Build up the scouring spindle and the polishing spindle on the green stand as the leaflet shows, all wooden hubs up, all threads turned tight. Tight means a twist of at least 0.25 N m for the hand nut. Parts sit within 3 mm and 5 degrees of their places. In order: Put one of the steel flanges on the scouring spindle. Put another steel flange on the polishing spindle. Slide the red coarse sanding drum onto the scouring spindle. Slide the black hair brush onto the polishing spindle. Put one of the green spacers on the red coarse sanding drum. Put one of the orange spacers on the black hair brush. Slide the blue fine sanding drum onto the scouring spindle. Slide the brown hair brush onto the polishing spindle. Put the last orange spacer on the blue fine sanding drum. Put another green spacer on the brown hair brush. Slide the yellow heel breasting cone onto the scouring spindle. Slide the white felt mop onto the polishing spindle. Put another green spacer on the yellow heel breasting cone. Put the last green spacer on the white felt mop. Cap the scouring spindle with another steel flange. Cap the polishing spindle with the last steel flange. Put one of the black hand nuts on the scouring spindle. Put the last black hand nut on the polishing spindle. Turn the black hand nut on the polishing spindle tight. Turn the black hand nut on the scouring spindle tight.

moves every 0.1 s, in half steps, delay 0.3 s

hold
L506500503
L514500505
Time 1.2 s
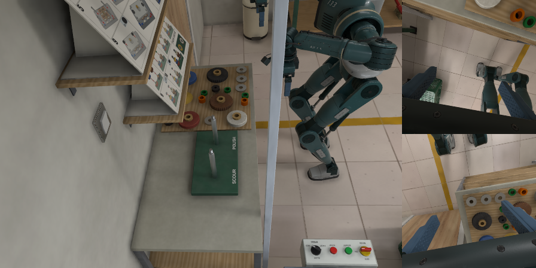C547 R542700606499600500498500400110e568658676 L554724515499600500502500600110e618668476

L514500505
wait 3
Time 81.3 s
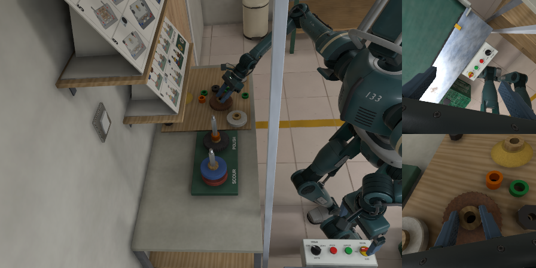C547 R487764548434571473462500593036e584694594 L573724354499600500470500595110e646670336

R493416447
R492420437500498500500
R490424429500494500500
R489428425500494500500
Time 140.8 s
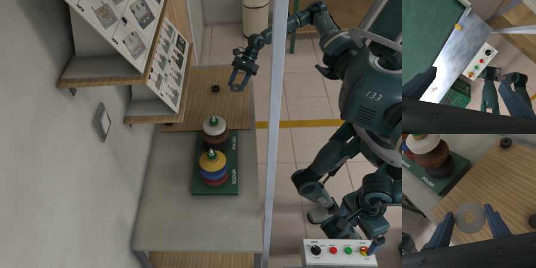C547 R505741538450571450429500571053e603694596 L573724354500600500470500595110e646670335

R479460400498496502500
R479464400498494500500
R477466400
R473468399500496500500
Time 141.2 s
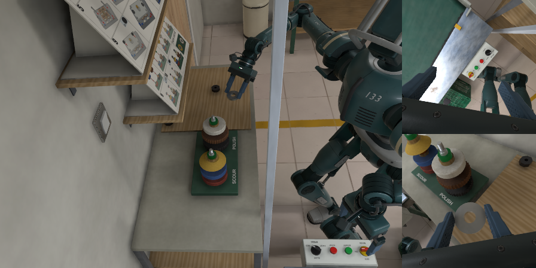C547 R501732516452571449427500569053e587694594 L573724354499600500470500595110e646670335

R473470399500494502500
R471472401500494502500e409486442 Le500500500
R469474401e412482432
R467476399500496500500e418486428
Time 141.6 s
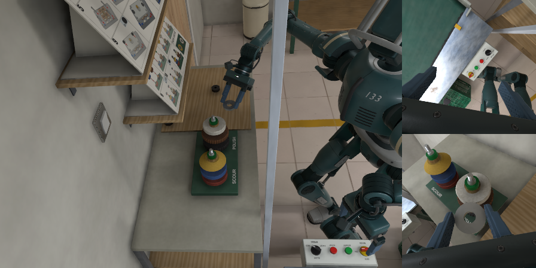C547 R496725494454571447425500566053e566694587 L573724354499600500470500595110e646670335

R465482400500494500500e425486421
R459484402
R457488402498498502500
R456498404498496502500
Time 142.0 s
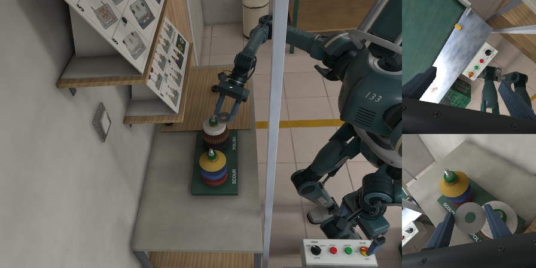C547 R489720471456571445422500563053e546691572 L573724354499600500470500595110e646670335

R460508410
R468516429
R480520452
R490514477
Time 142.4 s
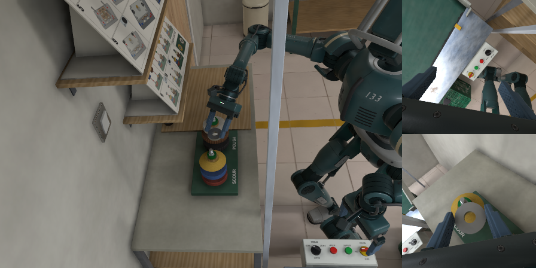C547 R480719450457571444421500561053e532689553 L573724354499600500470500595110e646670335

hold
hold
hold
R500512500
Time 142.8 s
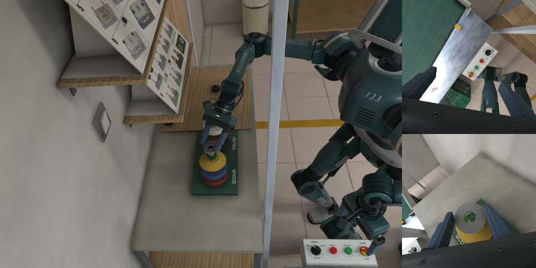C547 R476722441457570444421500561053e528690541 L573724354499600500470500595110e646670335

R500526500
R500530500
R500528502
R500522500
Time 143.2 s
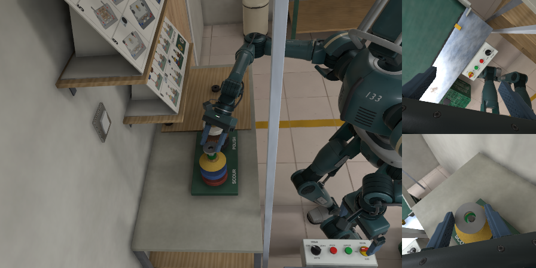C547 R476724441457570443421500561053e528691541 L573724354499600500470500595110e646670335

R500516500502500500515e500500500
R500510500e500492498
Re500498500
hold
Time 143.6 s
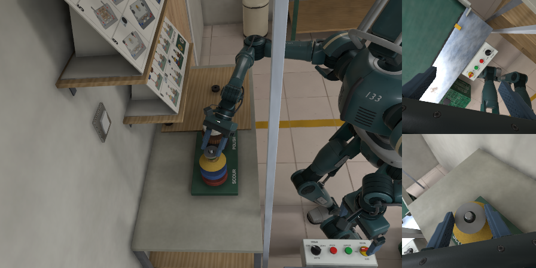C547 R476729440457570443420500561053e528693542 L573724354499600500470500595110e646670335

hold
hold
R513490517
R529480537
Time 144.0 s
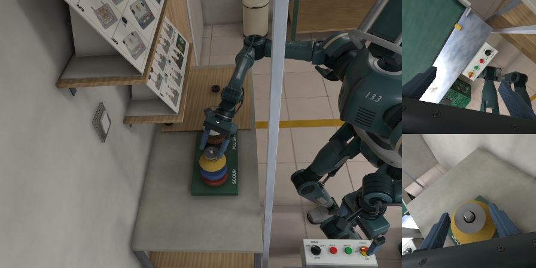C547 R476730441457571444421500561068e528693541 L573724354499600500470500595110e646670335

R545480562
R555488579
R558498590500502498500
R556506593500506498500
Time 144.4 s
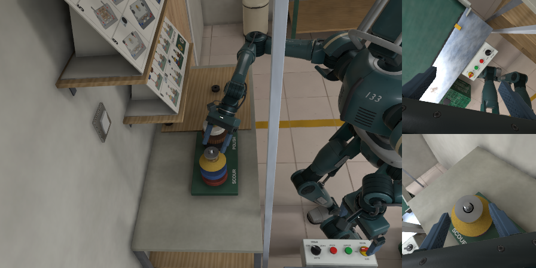C547 R480727446457571444421499561068e529692546 L573724354499600500470500595110e646670335

R552512595500510500500
R545516598500512500500
R535518604500516498500
R527518607500520498500
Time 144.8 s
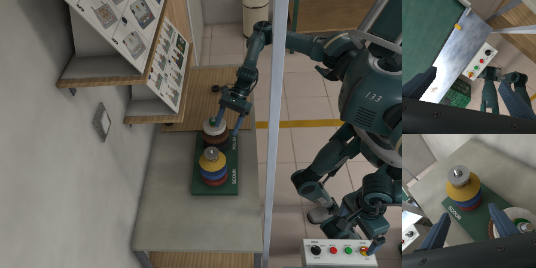C547 R492727466455571445423500563068e540693565 L573724354499600500470500595110e646670335

R520518608500522498500
R514518610500524500500
R508518611500528500500
R506516613502530500500
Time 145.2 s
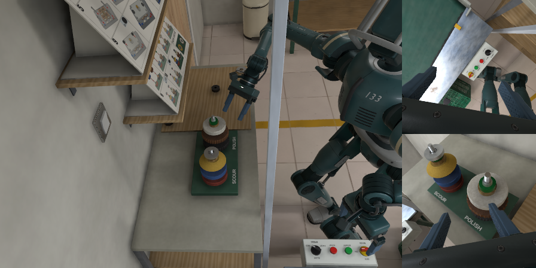C547 R499731489448570452432500573068e557694582 L573724354499600500470500595110e646670335

R506516613502530498500
R510514611500530498500e591502520 Le498500500
R514512612500530500500
R516510612500530500500
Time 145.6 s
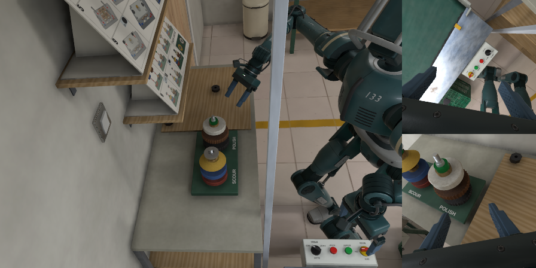C547 R501734513439570464449500586068e578694592 L573724354499600500470500595110e646670335

R518514612500528500500
R518514610502528500500
R520514610502526500500e573500494
R520516610500524500500e569504492
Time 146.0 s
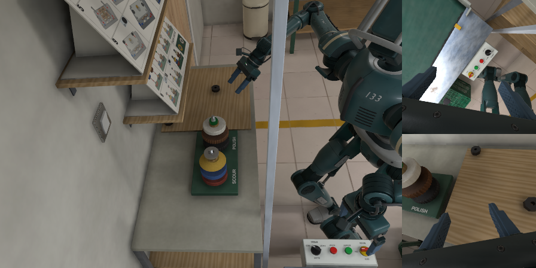C547 R504737538433571478469500595068e598694596 L573724354499600500470500595110e646671335

R522518608500522500500
R522520608500520498500
R520524608500518498500
R520526608502518500500
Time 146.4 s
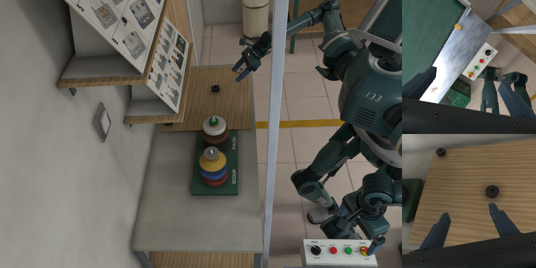C547 R508740562429570491488500599068e615693595 L573724354499600500470500595110e646670335

R521530606502516500500e527504492
R519536602500514500500
R517542598500510500500
R516548590500508500500
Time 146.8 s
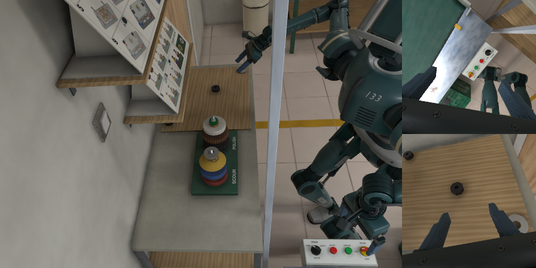C547 R512746586430571501501500600068e624691592 L573724354499600500470500595110e646670335

R512548563
R507542537502502500500
R503524516
hold
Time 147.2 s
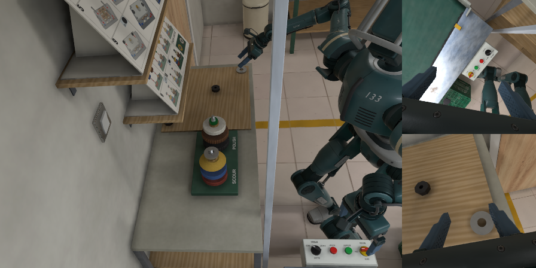C547 R516756606430571506508500600068e625693592 L573724354499600500470500595110e646671335

hold
R500522498
R502544496e490516501
R502544498 Le500492502
